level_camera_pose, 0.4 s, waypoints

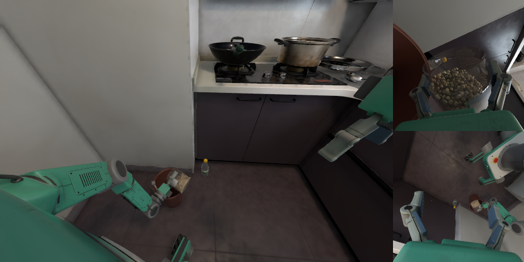R 299 192 172, 0 100 0, -95 0 -31, 116. L -133 764 448, 53 3 85, 17 -98 -7, 106. Base. Head 24 40. Camera 1108, 0 65 76, 100 0 0
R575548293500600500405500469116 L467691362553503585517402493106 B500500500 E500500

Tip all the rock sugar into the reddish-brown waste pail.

L465692363553503585486402512097
